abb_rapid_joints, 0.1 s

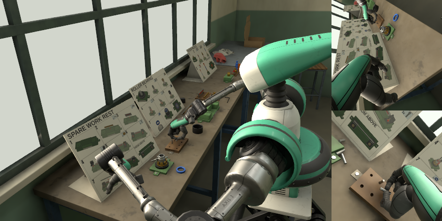R joints 103 71 -119 117 47 -41 57, 498 -251 29, 5 1 -100, 98 18 5, 0, tips 18 36 106, 19 53 108, 7 45 64, -10 42 58, -22 41 52. L joints 52 74 -41 107 103 -66 -73, 496 283 147, 42 6 -91, -2 100 6, 39, tips 15 -10 125, 15 -83 126, 6 -44 74, -10 -40 66, -22 -39 59. Torso joints 275. Base. Camera -14 896 782, 40 -81 -42, -90 -43 -3
T_ROB_R: MoveAbsJ [102.8,70.9,-118.7,116.8,47.3,-41.4,56.8], vmax, fine, tool0;
T_ROB_R: g_MoveTo 0.0;
T_ROB_R: Set_thumb [17.8,35.8,105.8];
T_ROB_R: Set_index [19.4,52.5,107.8];
T_ROB_R: Set_middle [6.8,44.6,64.5];
T_ROB_R: Set_ring [-10.3,41.6,57.7];
T_ROB_R: Set_little [-21.7,41.4,52.2];
T_ROB_L: MoveAbsJ [52.3,73.8,-40.7,106.7,102.8,-65.6,-73.5], vmax, fine, tool0;
T_ROB_L: g_MoveTo 38.7;
T_ROB_L: Set_thumb [15.1,-9.8,124.7];
T_ROB_L: Set_index [15.0,-83.3,125.6];
T_ROB_L: Set_middle [6.1,-43.7,74.1];
T_ROB_L: Set_ring [-10.0,-40.2,66.2];
T_ROB_L: Set_little [-21.6,-39.5,59.4];
Set_torso [275.2];
Set_base [0.0,0.0,0.0];

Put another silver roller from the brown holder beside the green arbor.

T_ROB_R: MoveAbsJ [102.8,70.9,-118.7,116.7,47.4,-41.4,56.8], vmax, fine, tool0;
T_ROB_R: Set_thumb [18.2,39.5,103.9];
T_ROB_R: Set_index [20.0,49.0,105.7];
T_ROB_R: Set_middle [6.8,44.7,65.1];
T_ROB_R: Set_ring [-10.4,42.3,56.9];
T_ROB_R: Set_little [-21.4,41.4,52.1];
T_ROB_L: g_MoveTo 38.6;
T_ROB_L: Set_thumb [15.1,-9.9,124.7];
T_ROB_L: Set_index [15.0,-84.0,125.6];
T_ROB_L: Set_middle [6.1,-43.7,74.2];
T_ROB_L: Set_ring [-10.1,-39.7,65.5];
T_ROB_L: Set_little [-21.0,-39.6,58.8];
Set_base [0.2,0.1,0.0];
